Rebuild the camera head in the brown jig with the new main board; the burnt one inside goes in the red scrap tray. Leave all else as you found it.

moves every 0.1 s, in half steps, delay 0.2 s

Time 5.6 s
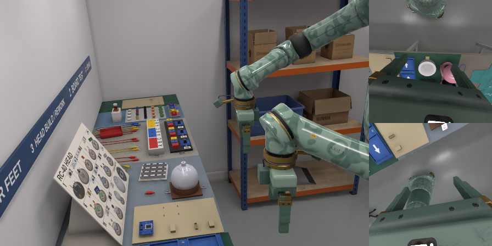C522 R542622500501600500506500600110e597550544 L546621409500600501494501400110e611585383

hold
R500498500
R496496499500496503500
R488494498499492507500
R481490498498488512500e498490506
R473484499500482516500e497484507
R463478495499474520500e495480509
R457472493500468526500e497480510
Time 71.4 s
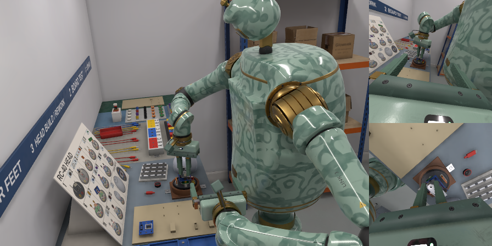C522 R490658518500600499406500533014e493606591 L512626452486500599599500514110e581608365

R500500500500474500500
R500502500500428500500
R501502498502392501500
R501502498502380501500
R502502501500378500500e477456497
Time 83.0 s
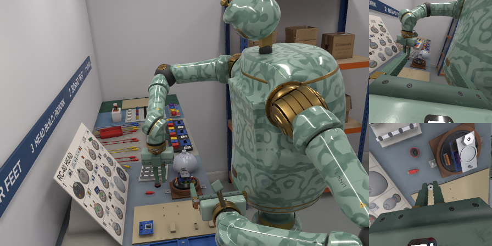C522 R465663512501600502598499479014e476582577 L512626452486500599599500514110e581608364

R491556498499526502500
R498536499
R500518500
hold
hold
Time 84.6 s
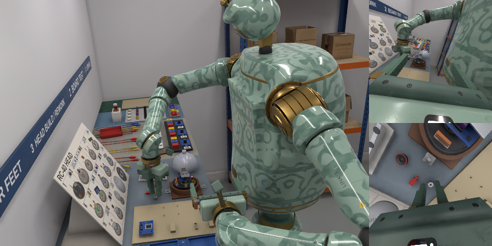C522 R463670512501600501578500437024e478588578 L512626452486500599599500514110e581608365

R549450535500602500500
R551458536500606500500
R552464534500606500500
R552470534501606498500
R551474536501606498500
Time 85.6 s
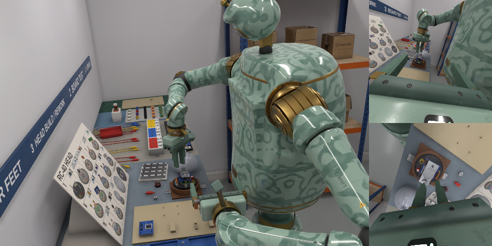C522 R487654529500600499425500434024e494592602 L512626452486500599599500514110e581608365

R504506501500506500500
R500502500500500500500
hold
hold
hold
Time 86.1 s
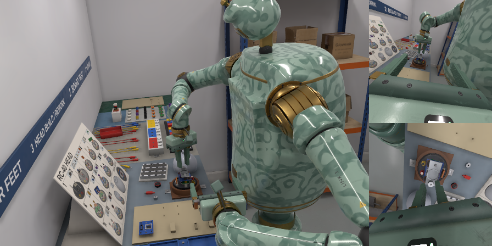C522 R488655530500600499417500444024e496593603 L512626452486500599599500514110e581608365

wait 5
R500504500500492500500
R500510500498486499500
R500512500
R502510501500496500500
hold
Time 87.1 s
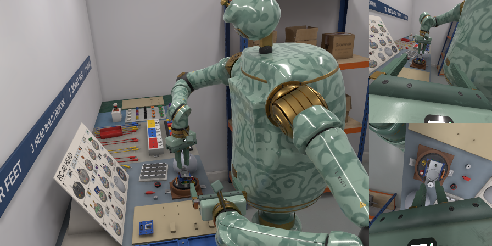C522 R488657530501600499421500439024e496593603 L512626452486500599599500514110e581608365

R500502500500500500484
hold
hold
hold
hold
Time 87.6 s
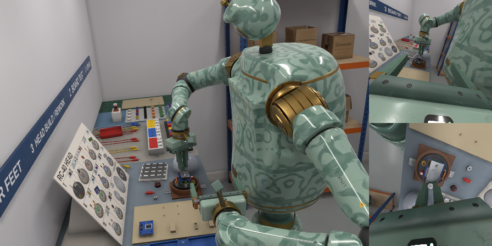C522 R488658530501600499421500438013e496594603 L512626452486500599599500514110e581608365

hold
R502502501500496500500
R503504500500476500500
R503504500500450500500
R502504501500420500500
R502504501500396500500
R502504501500384500500
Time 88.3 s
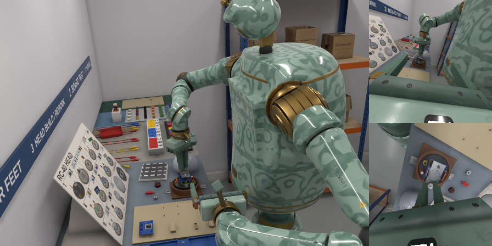C522 R488658530501600499438500422013e495592602 L512626452486500599599500514110e581608365

R502504501500382500500e481468492
R502504501500382500500
R502504501502382501500
R502504501503382500500
R502504501501382498500
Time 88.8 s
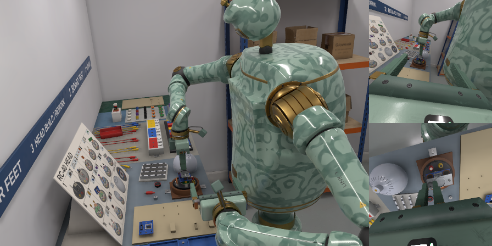C522 R488658530501600500534499406013e490584600 L512626452486500599599500514110e581608365

R500504503501382498500
R500502503500380500500e484462487
R500502503500382500500
R500502503501382498500
R500502503503382500500
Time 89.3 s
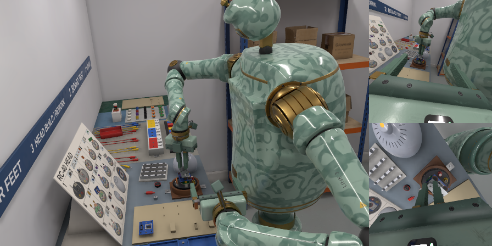C522 R488658531500600501598500482013e486575597 L512626452486500599599500514110e581608365

R500502503503382500500
R499502502501382498500
R499502502501382498500
R499502502500382500500e493478487
R499502502502382501500e498496496
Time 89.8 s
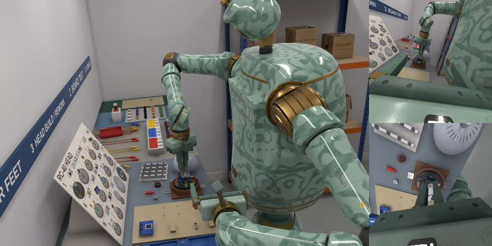C522 R488658531500600501564499577013e483567593 L512626452486500599599500514110e581608365

R499502502502382501500e502506501
R499502502501384498500e502506504
R499502502501384498500e498496496
R499502502502384501500
R500502500502382501500
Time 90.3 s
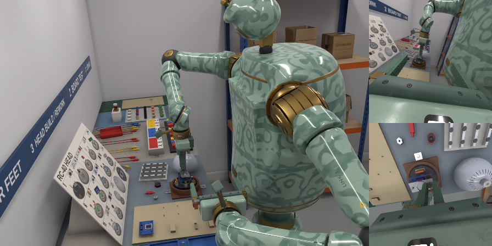C522 R488658531499600500466500594013e483566593 L512626452486500599599500514110e581608365

R500500500502390501500
R500500500502428501500
hold
R500500500500494500500
hold
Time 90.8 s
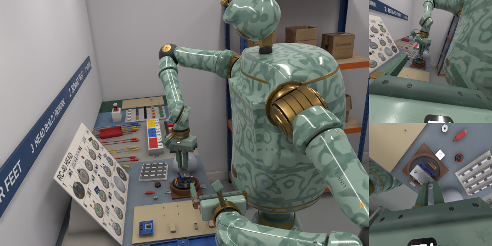C522 R488658531499600500407499537013e481559588 L512626452486500599599500514110e581608365

hold
hold
hold
R500502500
hold
hold
R500500500
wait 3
R500500500500500500510
R500500500500500500509
hold
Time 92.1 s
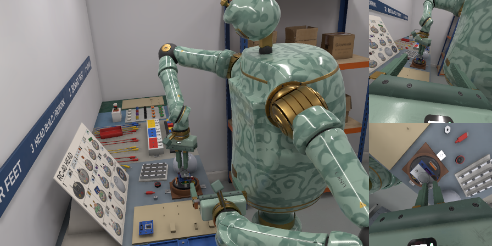C522 R488658531499600500407499537023e481559588 L512626452486500599599500514110e581608364

hold
R502500501500518500500
R500500500500564500500
R500500500500602500500
R499502502500620500500
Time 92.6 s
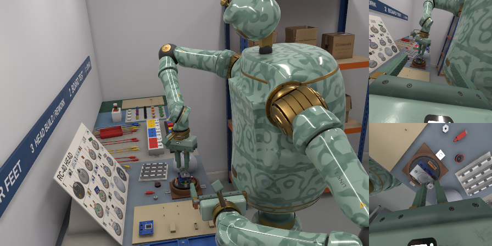C522 R488658531499600500415499553022e481561589 L512626452486500599599500514110e581608364

R500500503499622502500
R502500501499622502500
R502500501500622500500
R500500500500622500500
R500500500499622502500
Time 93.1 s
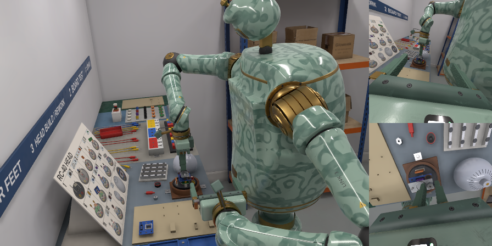C522 R488658531499600501508499600022e485571595 L512626452486500599599500514110e581608364

R502500501499622502500
R502500501500622500500
R502500501500620500500
R503500500499620502500
R503500500499622502500
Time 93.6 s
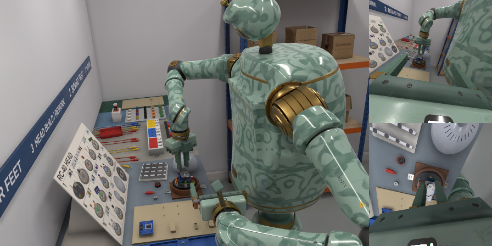C522 R488658531500600502592499539022e488580599 L512626452486500599599500514110e581608364

R503500500500622500500
R500500500500622500500
R501500498500622500500
R501500498500622500500
R501500498500622500500
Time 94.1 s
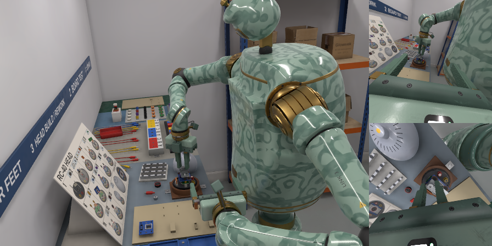C522 R488658531502600501577499436022e493589601 L512626452486500599599500514110e581608364

R500500500502622501500e513524506
R500500500502620501500
R498498499499620502500
R500498500499622502500
R500500500500622500500
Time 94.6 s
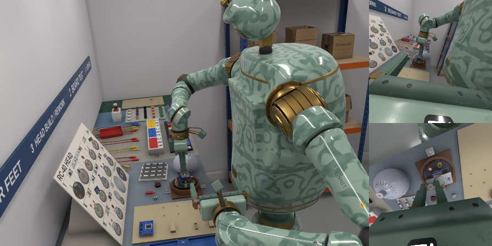C522 R488658530502600499480500402022e497597602 L512626452486500599599500514110e581608364

R501500498500604500500
R501500498500558500500
R500500500500518500500
R500500500500502500500
hold
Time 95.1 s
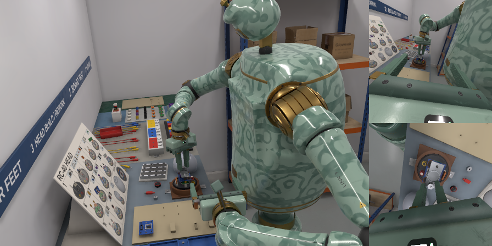C522 R488658530501600499421500438022e500602602 L512626452486500599599500514110e581608364

hold
R500498500500500500488
hold
hold
R500500500
R500500500500480500500
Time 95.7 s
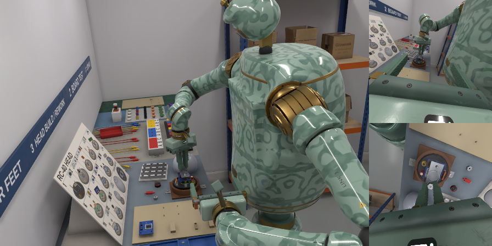C522 R488658530501600499421500439014e500602602 L512626452486500599599500514110e581608364

R503502500500436500500
R503502500500398500500
R502502501500380500500
R502502501500378500500
R502502501500378500500
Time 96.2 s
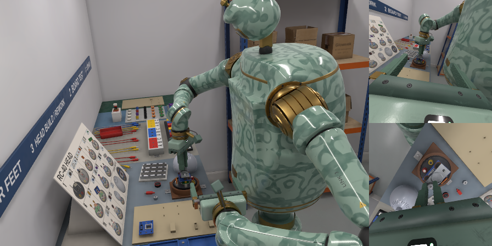C522 R488658530502600499471500404014e497597602 L512626452486500599599500514110e581608365

R502502504500378500500
R502502504500378500500
R500502503502380501500
R500502503502378501500e479464491
R500502503501378498500
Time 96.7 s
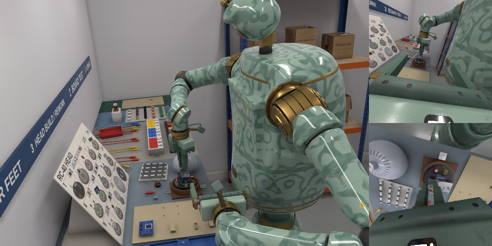C522 R488658531501600501571500430014e493590602 L512626452486500599599500514110e581608364

R499502502501378498500
R499502502501378498500
R499502502500378500500
R499502502500378500500
R500502500500378500500
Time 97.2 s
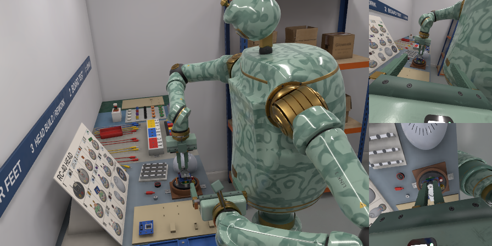C522 R488658531500600501595499531014e489581599 L512626452486500599599500514110e581608364

R498502499503378500500
R498502499503378500500
R498502499500378500500
R498502499500378500500e484456482
R500502500500378500500
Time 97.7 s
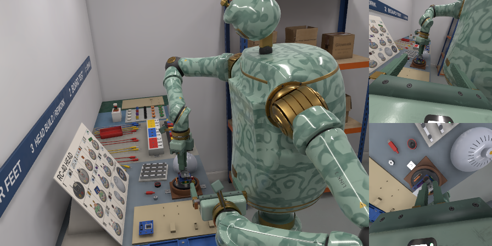C522 R488658531499600501516499599014e485572596 L512626452486500599599500514110e581608364

R500500500503378500500
R501500498503378500500
R501500498500378500500
R501498498500398500500
R500498500500442500500
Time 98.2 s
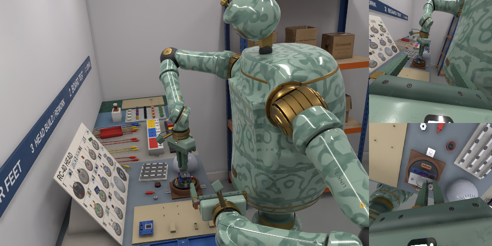C522 R488658531499600500420500560014e481561590 L512626452486500599599500514110e581608365

hold
hold
hold
hold
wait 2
R503498500
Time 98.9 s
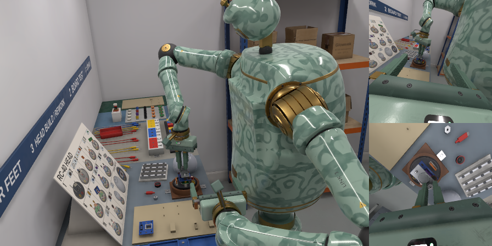C522 R488658531500600500407500538014e481559588 L512626452486500599599500514110e581608364

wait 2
R500498500
R500498500500498500510
R500498500500498500508
R500500500500500500500
hold
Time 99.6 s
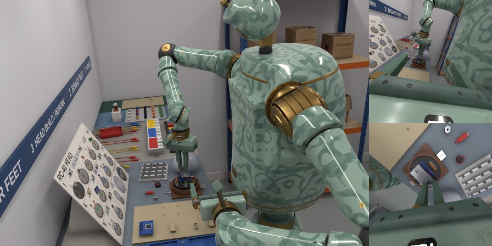C522 R488658530499600500407500537022e481558588 L512626452486500599599500514110e581608364

R502500501500518500500
R502498501500562500500
R502498501500602500500
R500500503499620502500
R500500503500622500500
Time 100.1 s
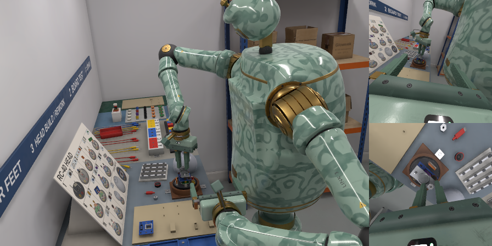C522 R488658531499600500421499562022e482562591 L512626452486500599599500514110e581608364

R500500500500622500500
R500500500500622500500
R502500501499622502500
R500500503499622502500
R502500501500622500500
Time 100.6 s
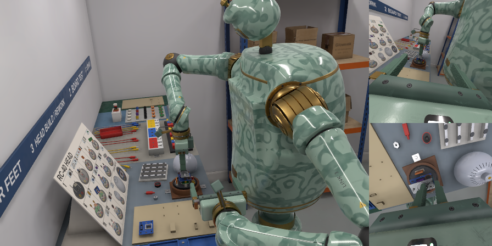C522 R488658531499600501529499596022e485573596 L512626452486500599599500514110e581608364

R503500500500622500500
R503500500500622500500
R502500501499620502500
R500500500499622502500
R502500501500622500500
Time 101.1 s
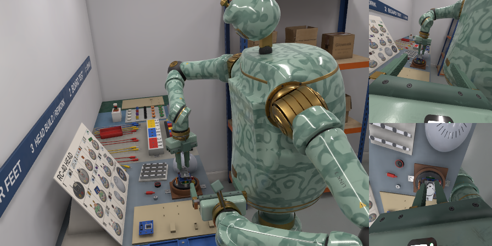C522 R488658531501600502596499529022e489582600 L512626452486500599599500514110e581608364

R501500498500622500500
R501500498500622500500
R501500498500622500500
R500500500500620500500
R500500500502620501500
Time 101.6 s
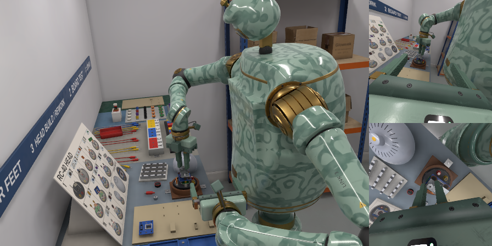C522 R489658530502600501570499428022e494591602 L512626452486500599599500514110e581608364

R500500500502622501500
R501498498500622500500
R501500498500622500500e516524503
R500500500500622500500
R498500499502604501500
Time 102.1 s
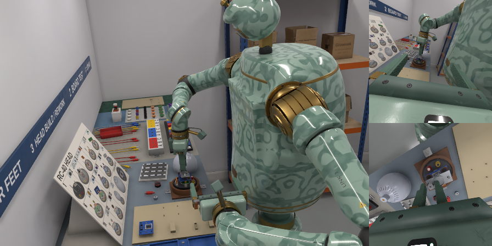C522 R489658530502600499469500405022e498598602 L512626452486500599599500514110e581608365

R500500500502558501500
hold
hold
R500500500500498500488
hold
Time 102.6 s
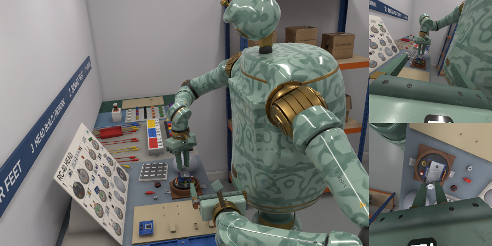C522 R488658530501600499421501438022e500601602 L512626452486500599599500514110e581608365

R501500498500496500500
R501500498500462500500
R503502500498416499500
R502502501498386499500
R502502501500378500500
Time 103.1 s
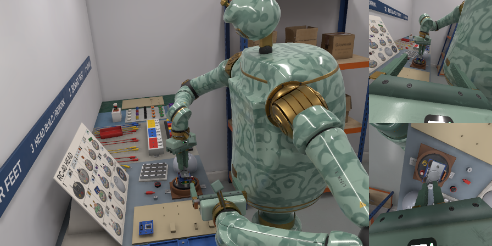C522 R489658530501600500434500425014e499599602 L512626452486500599599500514110e581608365

R503502503500378500500
R503502503500378500500
R502502504500378500500
R500502503500378500500
R500502503500378500500
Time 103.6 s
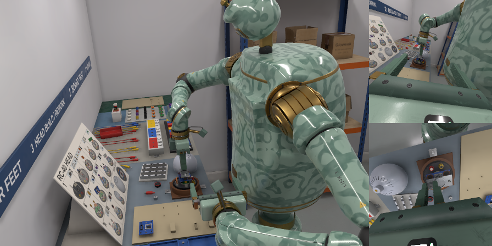C522 R489658530501600500535500406014e494592602 L512626452486500599599500514110e581608365

R500502503500378500500
R500502503501378498500
R499502502503378500500
R499502502502378501500e480464486
R499502502500378500500
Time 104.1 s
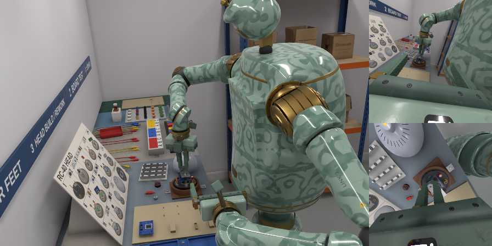C522 R488658531501600501599499488014e490584600 L512626452486500599599500514110e581608365

R499502502500378500500
R497502500501378498500
R498502499501378498500
R498502499500378500500
R498502499500378500500
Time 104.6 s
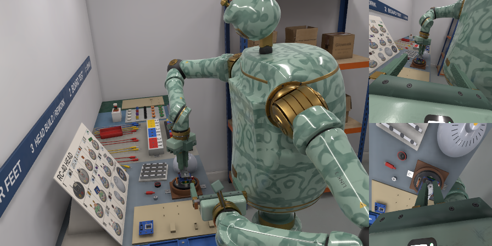C522 R488658531500600501556499583014e486575597 L512626452486500599599500514110e581608365

R498502499502378501500
R498502499502378501500
R500502497500378500500e483456473
R501500498500378500500
R501498498502382501500
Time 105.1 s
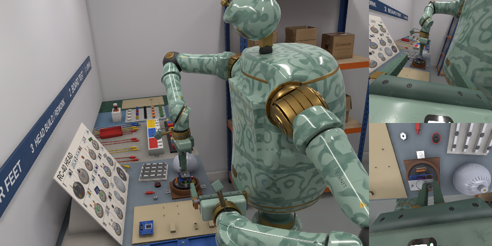C522 R488658531499600500453499588014e483565592 L512626452486500599599500514110e581608365

R501498498502416501500
hold
R500498500500492500500
hold
hold
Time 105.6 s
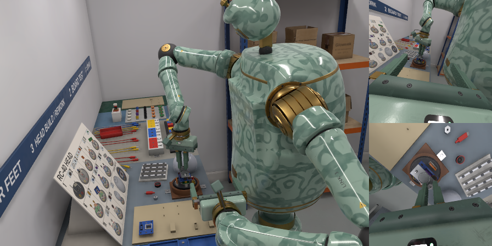C522 R488658530499600500407499537014e481559588 L512626452486500599599500514110e581608364

R500500500500502500510
R502500501500500500508
R502498501500500500500
hold
hold
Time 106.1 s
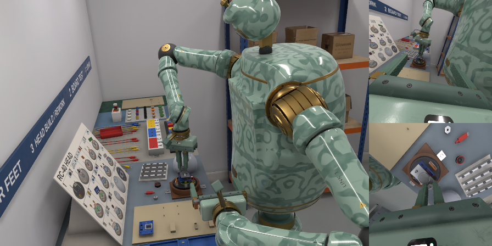C522 R488658531499600500407499537014e481559588 L512626452486500599599500514110e581608364

hold
R500500500500504500500
R500500500500540500500
R502500501500584500500
R500500503500614500500
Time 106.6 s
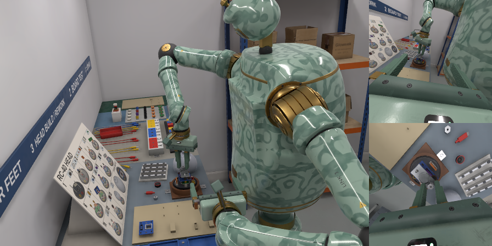C522 R488658531499600500411499546022e481560589 L512626452486500599599500514110e581608364

R500500503499622502500
R499500502499622502500
R500500500500622500500
R502500501500622500500
R502500501499622502500
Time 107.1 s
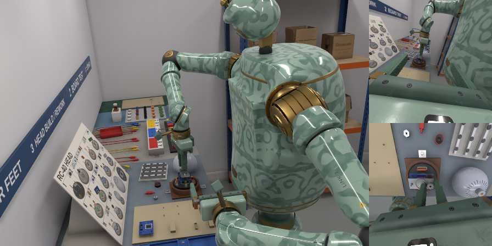C522 R488658531499600501486499599022e484570595 L512626452486500599599500514110e581608364

R502500501499622502500
R502500501500620500500
R502500501500620500500
R501500498499622502500
R503500500499622502500
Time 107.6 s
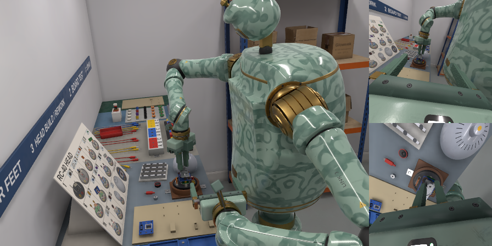C522 R488658531500600502587499549022e488579599 L512626452486500599599500514110e581608364

R503500500500620500500
R500500500500622500500
R501500498500622500500
R501500498499622502500
R501500498499620502500
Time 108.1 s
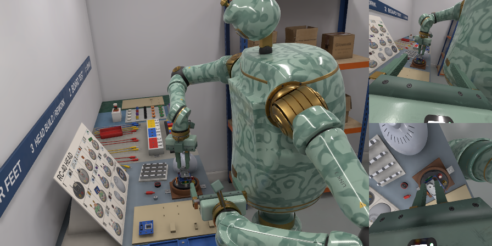C522 R488658531502600501589499455022e492588601 L512626452486500599599500514110e581608364

R500500500500620500500e515524504
R500500500500622500500
R498500499500622500500
R501500498500622500500
R500498500500622500500
